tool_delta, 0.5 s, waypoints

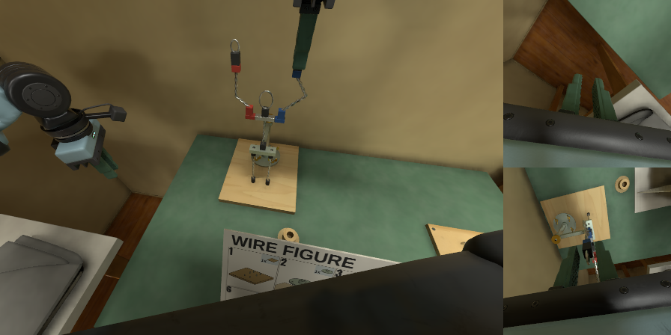R 81 131 336, -1 100 0, -18 0 -98, 24. L -348 368 280, 0 100 -1, 34 -1 -94, 17. Base. Head -10 52. Camera 529, 0 79 62, 100 0 0

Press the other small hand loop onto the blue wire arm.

R505500481500500500500 L500500500500500500500 B500500500
